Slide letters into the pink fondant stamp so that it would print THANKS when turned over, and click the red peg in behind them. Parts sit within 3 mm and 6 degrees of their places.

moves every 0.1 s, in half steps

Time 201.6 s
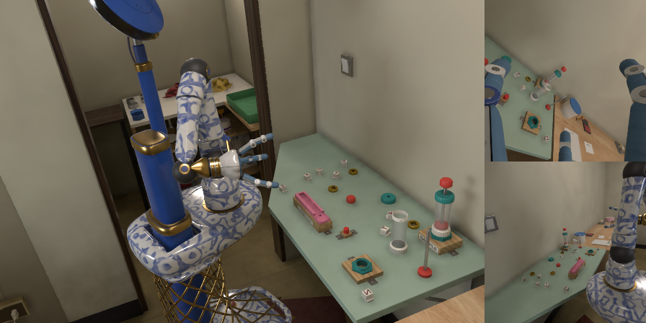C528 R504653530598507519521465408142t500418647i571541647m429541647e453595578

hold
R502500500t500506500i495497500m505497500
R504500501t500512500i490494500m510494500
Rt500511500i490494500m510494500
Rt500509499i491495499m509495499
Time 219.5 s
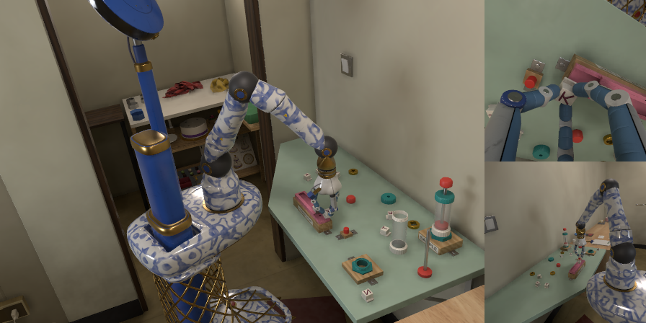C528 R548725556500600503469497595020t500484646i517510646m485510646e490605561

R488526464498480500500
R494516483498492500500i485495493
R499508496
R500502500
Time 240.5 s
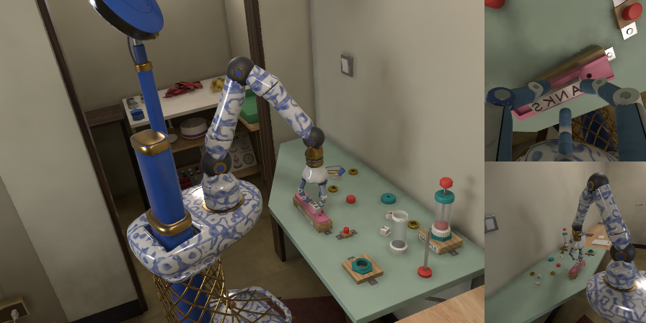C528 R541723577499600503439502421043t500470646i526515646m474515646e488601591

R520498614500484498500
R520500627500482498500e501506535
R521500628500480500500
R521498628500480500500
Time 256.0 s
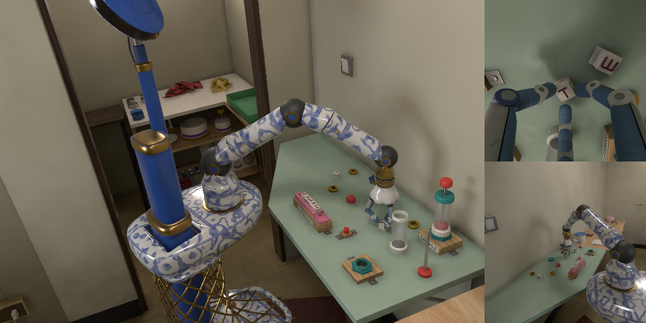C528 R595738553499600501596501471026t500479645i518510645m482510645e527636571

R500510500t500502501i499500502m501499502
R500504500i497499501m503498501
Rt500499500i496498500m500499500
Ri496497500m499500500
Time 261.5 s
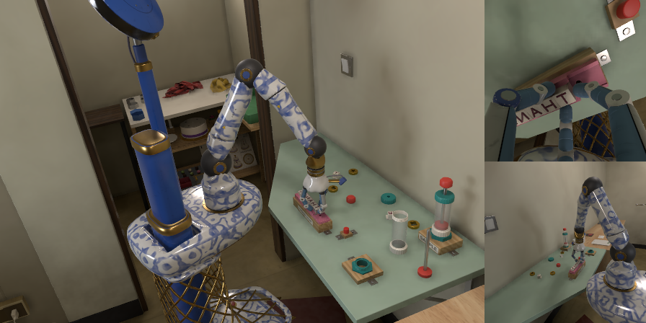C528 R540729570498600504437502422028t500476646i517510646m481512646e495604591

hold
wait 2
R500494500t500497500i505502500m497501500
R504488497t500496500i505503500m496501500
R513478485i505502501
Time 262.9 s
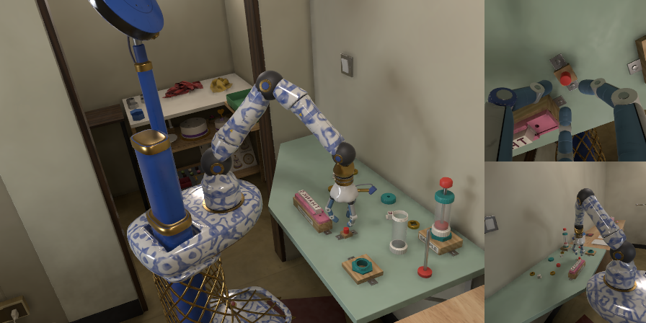C528 R562729548499600501437500422040t500472646i524514647m476514647e510615585

R508518490
R502506498
R500502500498500498500
hold
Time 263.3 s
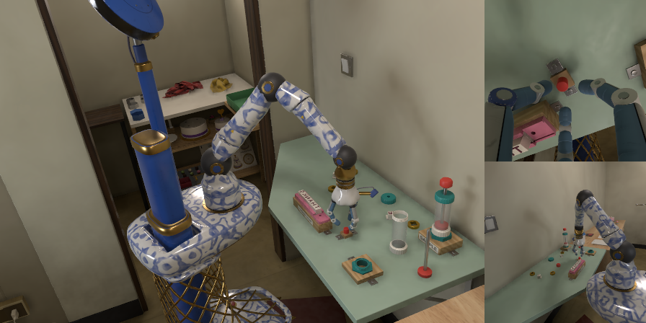C528 R562731547500600500437500422040t500472646i524514647m476514647e512616584

hold
R500502500
R502506500t500502500i498499500m502499500
R502514500t500504500i496497500m504498500
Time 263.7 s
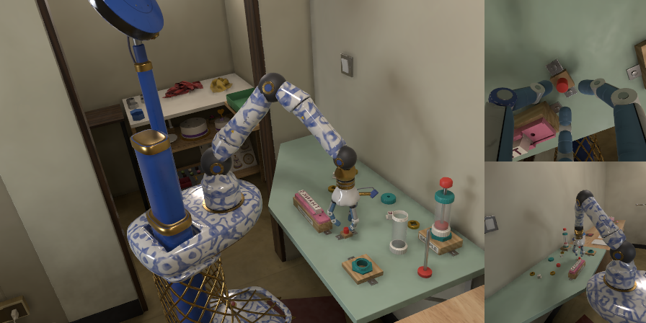C528 R562732547500600500437500422038t500473646i524514647m477513647e512616584

R502522500t500504500m504498500
R500528500t500504500i496498500m504498500
R500526500t500504500i496498500m504497500
R500520500t500504500i496498500m504497500
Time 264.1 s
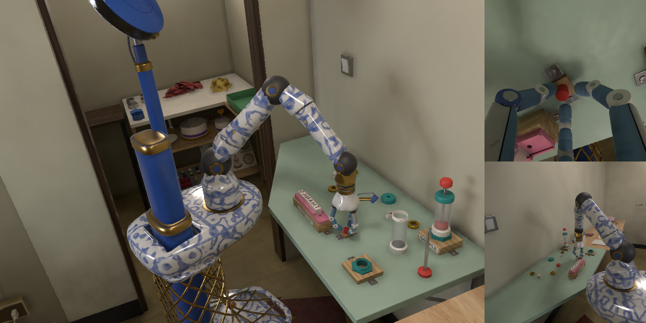C528 R562737547500600500437500422026t500479646i519511647m482510647e515619584

R500510500t500504500i496498500m504497500
Rt500504500i496498500m505498500
Rt500504500i495497500m505498500
R500500500t500499500m500500499
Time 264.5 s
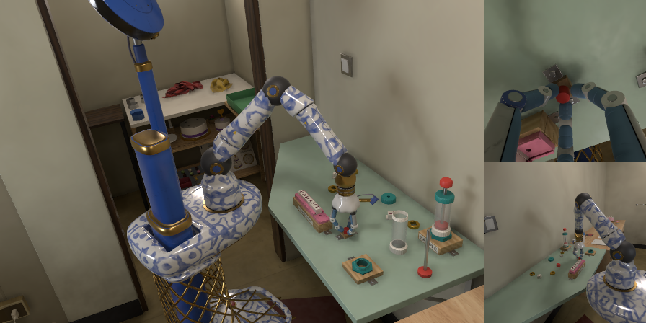C528 R562738547500600500437500422018t500482647i514508647m486509647e515620584

Ri495497500
Rt500499500i495497500m499500500
Ri495497500
Ri495497499
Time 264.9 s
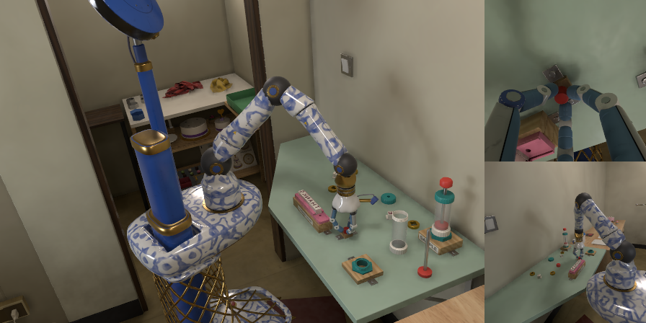C528 R562738547500600500437500422016t500481647i509505647m484510647e515620584

Ri498499499m501499499
Rt500508497i490494494m510494495
Rt500513494i485491490m516491491
R500498500t500515493i483490488m518490490
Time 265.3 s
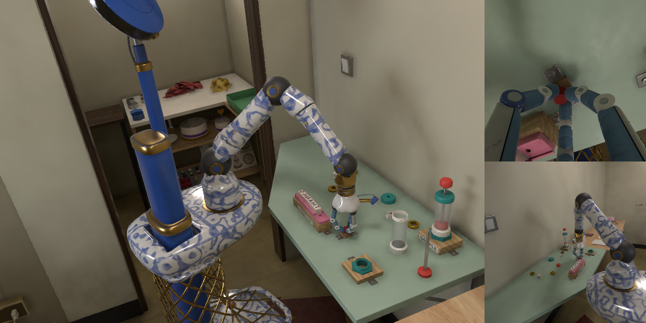C528 R562738547500600500437500422011t500482646i506504646m486508646e515620584

R500492500t500516492i481489486m519488488
R498480502t500517491i480488485m521487487
R495460505t500518491i480488485m521487486
R488442509t500518490i479488484
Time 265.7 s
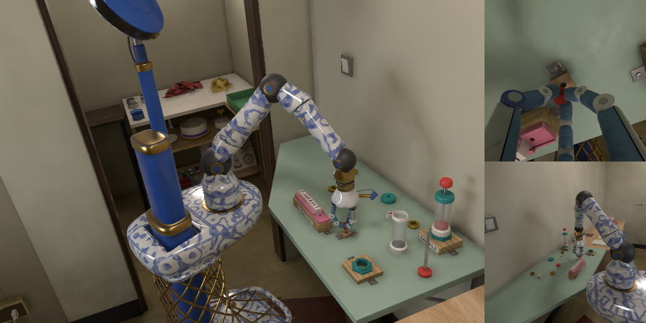C528 R562732548500600500437500422010t500483646i506503645m487509646e513617584

R470444525502500500500t500519490m521486485
R453458539502500498500t500520489i477488482m523485483
R436476554502500498500t500522488i475486479m526483481
R429492560t500524486i473485477m527482479
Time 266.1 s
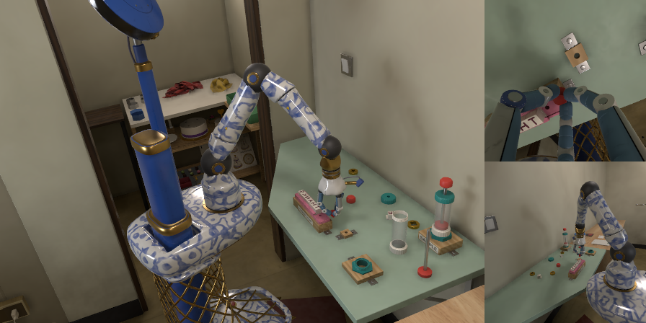C528 R551725556502600501437502422009t500483646i505503645m487509646e501608588

R438504554502500500500
R453508540
R474508522
R489504508
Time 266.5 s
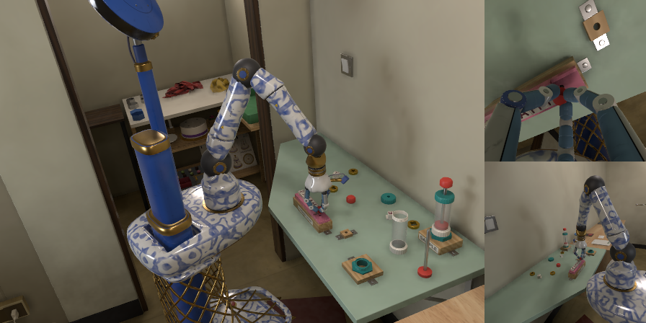C528 R542726564502600501437502422009t500484646i505503645m487509645e493603590

R496502503
hold
hold
hold
R502500500502502500500i474486478m526481479
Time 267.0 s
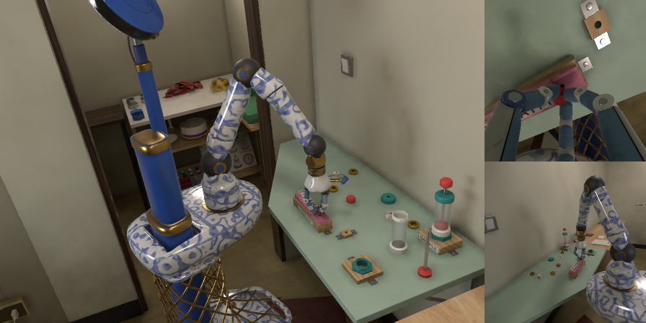C528 R542726564502600501437502422009t500484646i505503645m488509645e493603590

R502500498506502499500
R502504498508500498500
R501506496508500498500
R502512498
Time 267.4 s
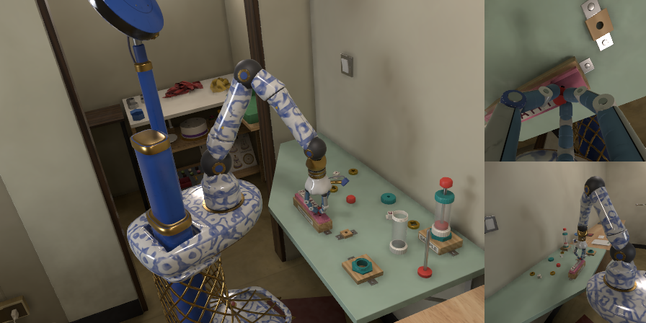C528 R543727563503600506437507423009t500484646i505503645m487509646e494604588

R500516500
R498518500
R500518500
R500520500
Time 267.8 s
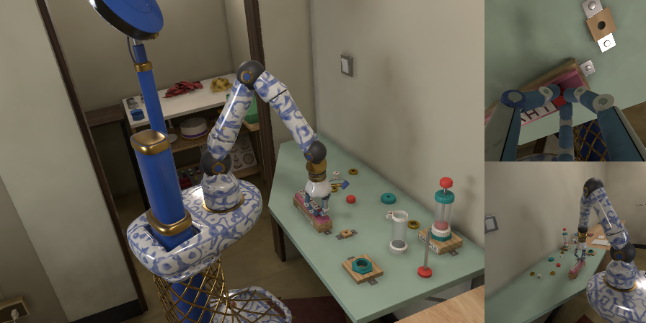C528 R543730563503600507437507423009t500484646i505503645m487509645e496605588

R500522500
R498516502
R498516502i474485477m527483479
hold
R498516502
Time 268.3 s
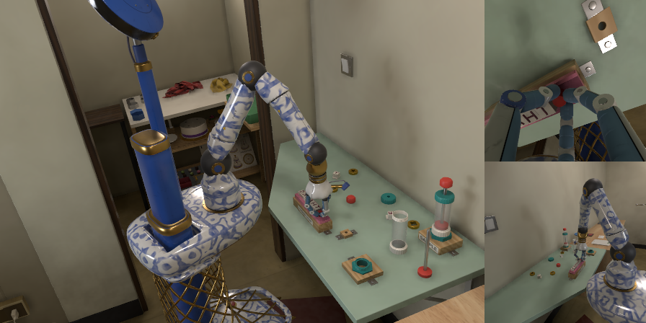C528 R543731563503600507437507423008t500484645i504502644m489509645e497606587

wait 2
R496514503
R496510503
R496504503
R496498503
R496496503
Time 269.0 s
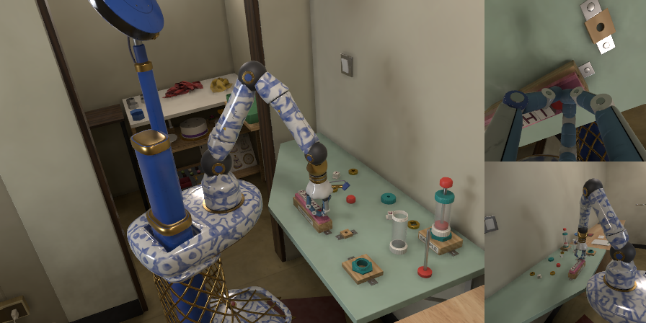C528 R543730563503600506437507423000t500488644i502498642m498508641e497606587

R495494505t500519489i477489481m517484485
hold
Rt500494503i506506505m490499506
R495500505500500502500m493498506
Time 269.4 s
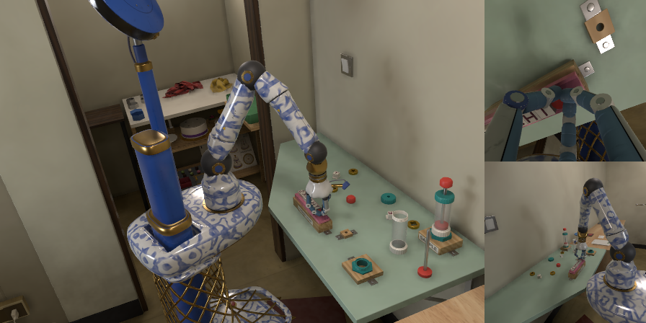C528 R543730563503600506437507423003t500485645i504499644m497509643e496605587

Rm494497505
Rm497495503
Rm498494502
Rt500502500i505506500m488500502
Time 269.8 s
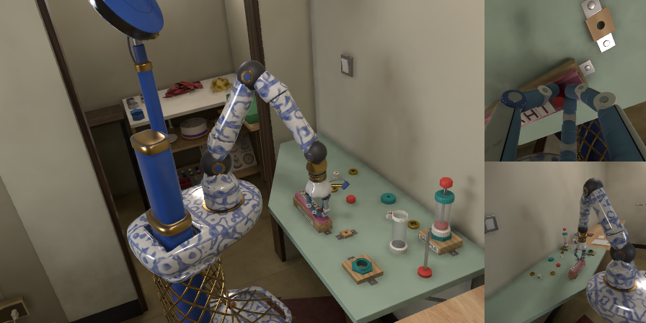C528 R543730563503600506437507423008t500482647i510503647m499508645e496605588

R498502502t500496500i509508500m479503502
R498504502i508508499m476504501
Rm476504502
Rt500498500i503502500m489502500
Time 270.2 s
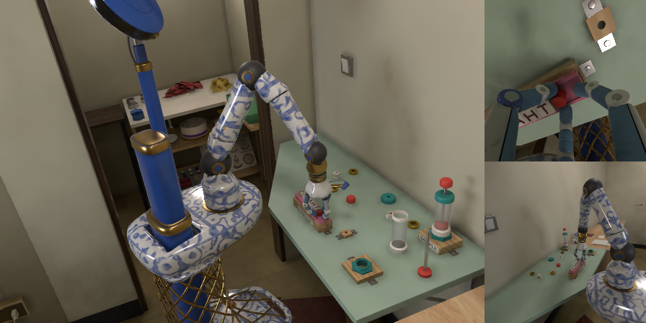C528 R543730563503600506437507423027t500479647i518511646m480512645e497605588

hold
R498502502t500500499i499499500m493501502
Rt500504498i495497498m501498500
Rt500507498i491495496m506496499
R498498502t500510496i487493493m511493496
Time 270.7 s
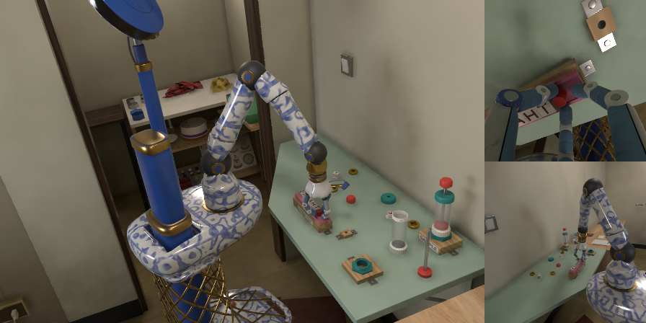C528 R543730563503600506437507423024t500481645i516509645m480512644e497605588

R500492500t500508497i491495495m508494497
R500478500t500493502i509505504m497501503
R500460500t500489503i514508506m493502504
R500440500500500498500t500482502i518510505m488505503
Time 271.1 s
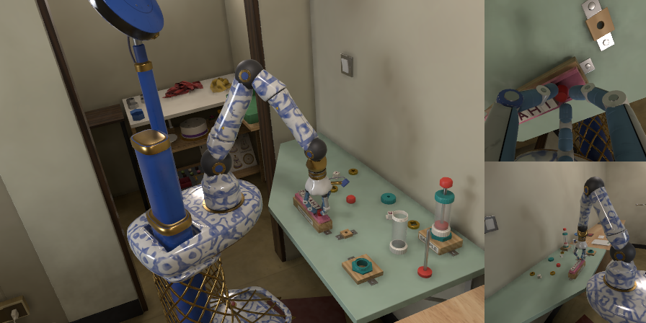C528 R543726563503600506437507423025t500478646i515509645m481511646e493604588

R498426500499500494500i513508502m489506501
R496422501497500484500t500494500m493504500
R496424501495500475500i504502500m497502499
R496436501491500465500
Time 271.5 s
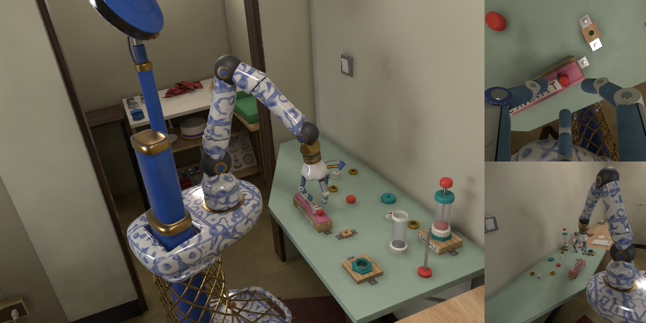C528 R542710563514599504438512423050t500466647i528516647m471516647e475597585

R496452501490500461500
R496472501490500463500
R498486500493500469500
R500496502495500478500
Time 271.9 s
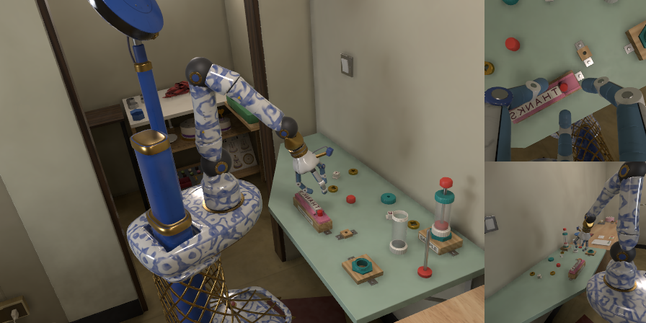C528 R543703563539592498442523421050t500467647i528516647m471516647e456595577

R498498500498500488500
hold
R500500500
hold
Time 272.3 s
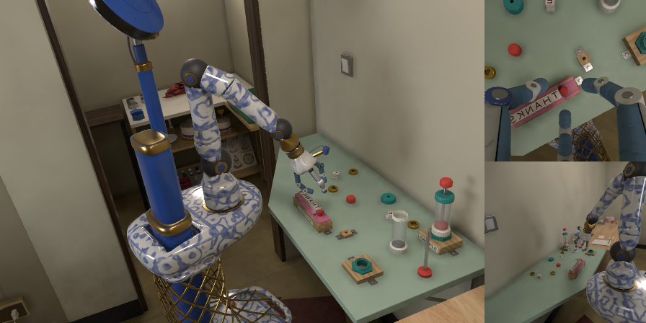C528 R542703563544590497444525421050t500467647i528516647m471516647e453595576

hold
hold
hold
hold
